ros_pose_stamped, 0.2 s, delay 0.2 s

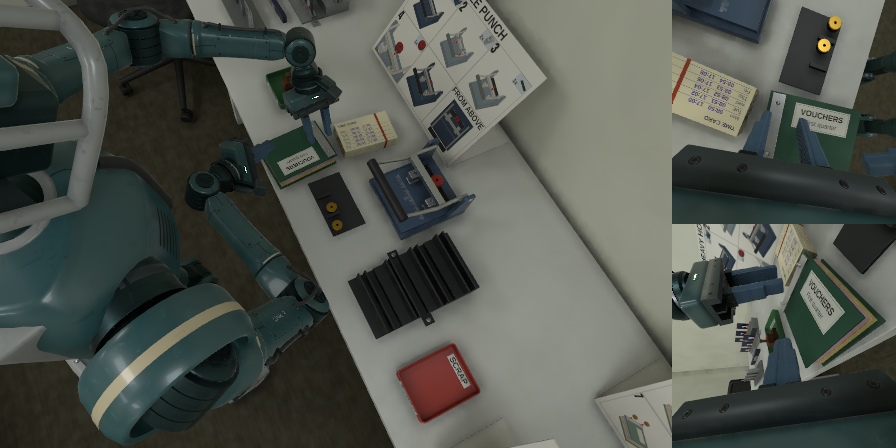R 421 119 894, 91 18 -38, -26 -49 -83, 0. L 534 68 890, -9 -40 -91, -97 23 0, 34. Base. Camera 132 -342 1745, 30 24 -93, 72 -69 5
right_pose: {position: {x: 0.4208, y: 0.1190, z: 0.8941}, orientation: {x: -0.743, y: 0.374, z: -0.438, w: 0.341}}
right_gripper: {position: 0.0000}
left_pose: {position: {x: 0.5336, y: 0.0683, z: 0.8897}, orientation: {x: 0.607, y: -0.767, z: 0.131, w: 0.163}}
left_gripper: {position: 0.0337}
base: {forward: 0.0000, left: 0.0000, turn_left: 0.000}

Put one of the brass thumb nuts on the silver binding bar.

right_pose: {position: {x: 0.4208, y: 0.1190, z: 0.8939}, orientation: {x: -0.742, y: 0.375, z: -0.438, w: 0.342}}
right_gripper: {position: 0.0002}
left_pose: {position: {x: 0.4873, y: -0.0058, z: 0.8830}, orientation: {x: 0.599, y: -0.787, z: 0.094, w: 0.113}}
left_gripper: {position: 0.0382}
